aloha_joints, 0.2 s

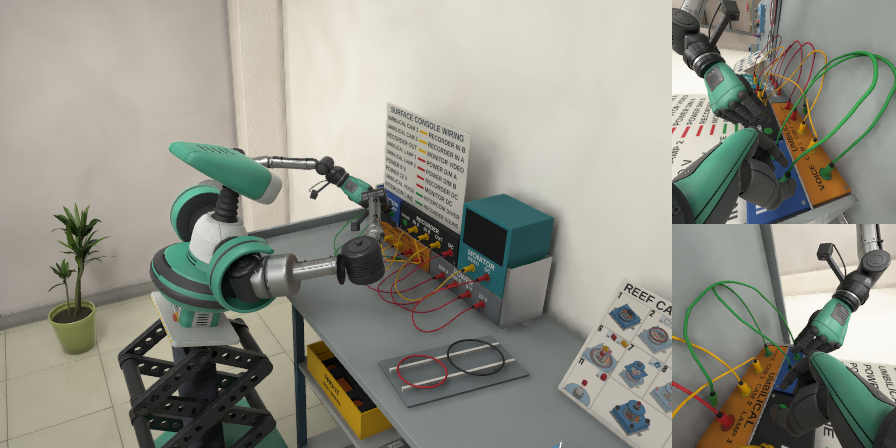R joints 123 38 -95 98 87 -40 -39, 647 -8 136, 70 -1 -71, 0 100 -1, 12, tips 15 27 124, 15 66 125, 6 44 74, -10 40 66, -21 39 59. L joints 127 54 -102 99 105 -37 -62, 659 128 126, 71 1 -70, -1 100 0, 8, tips 15 -31 124, 15 -64 125, 6 -43 74, -10 -40 66, -22 -39 60. Torso joints 129. Base. Camera -302 -1444 948, 42 80 -43, 89 -46 0
[2.208, 0.942, -1.774, 1.734, 1.825, -0.646, -1.082, 0.08, 0.015, -0.031, 0.124, 0.015, -0.064, 0.125, 0.006, -0.043, 0.074, -0.010, -0.040, 0.066, -0.022, -0.039, 0.060, 2.146, 0.664, -1.656, 1.704, 1.518, -0.705, -0.680, 0.13, 0.015, 0.027, 0.124, 0.015, 0.066, 0.125, 0.006, 0.044, 0.074, -0.010, 0.040, 0.066, -0.021, 0.039, 0.059, 0.129, 0.000, 0.000, 0.000]

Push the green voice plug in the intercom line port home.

[2.206, 0.942, -1.774, 1.733, 1.824, -0.644, -1.083, 0.02, 0.015, -0.035, 0.124, 0.015, -0.060, 0.125, 0.006, -0.044, 0.074, -0.010, -0.040, 0.066, -0.021, -0.039, 0.060, 2.146, 0.663, -1.656, 1.704, 1.519, -0.706, -0.681, 0.13, 0.016, 0.028, 0.124, 0.015, 0.066, 0.125, 0.006, 0.044, 0.074, -0.010, 0.040, 0.066, -0.021, 0.039, 0.059, 0.129, 0.000, 0.000, 0.000]
